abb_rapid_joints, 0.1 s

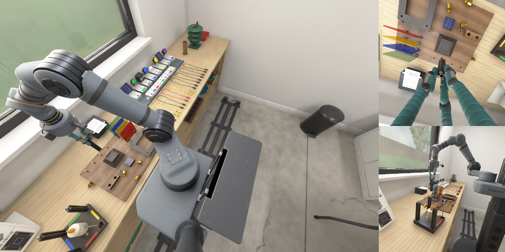R joints 35 -57 34 92 -18 64 -57, 562 55 214, 1 -1 -100, -88 47 -1, 23. Torso joints 819. Base. Camera -30 107 839, 23 -48 -85, -90 -43 0
MoveAbsJ [35.4,-57.1,33.7,91.7,-17.8,63.5,-57.1], vmax, fine, tool0;
g_MoveTo 22.6;
Set_torso [819.4];
Set_base [0.0,0.0,0.0];

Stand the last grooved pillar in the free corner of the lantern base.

MoveAbsJ [32.3,-60.6,28.1,95.0,-18.3,66.6,-38.8], vmax, fine, tool0;
g_MoveTo 0.0;
Set_base [0.1,-0.1,0.0];
